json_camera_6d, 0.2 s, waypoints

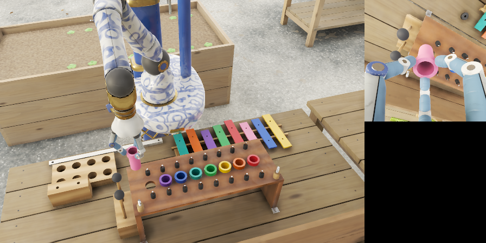R -152 87 994, 2 74 67, 98 -15 13, 36, tips 0 -25 146, 23 13 146, -23 12 146. Base. Camera 1040, -3 -74 -67
{"arm": {"position": [-0.152, 0.087, 0.994], "rotation": [-0.199, -0.656, 0.728, 0.980, -0.151, 0.132], "gripper": 0.036, "thumb": [0.000, -0.025, 0.146], "index": [0.023, 0.013, 0.146], "middle": [-0.023, 0.012, 0.146]}, "base": [0.000, 0.000, 0.000]}

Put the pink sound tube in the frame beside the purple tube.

{"arm": {"position": [-0.107, 0.135, 1.008], "rotation": [-0.207, -0.651, 0.730, 0.978, -0.162, 0.134], "gripper": 0.021, "thumb": [0.000, -0.012, 0.140], "index": [0.005, 0.003, 0.138], "middle": [-0.007, 0.003, 0.138]}, "base": [0.001, -0.001, -0.001]}
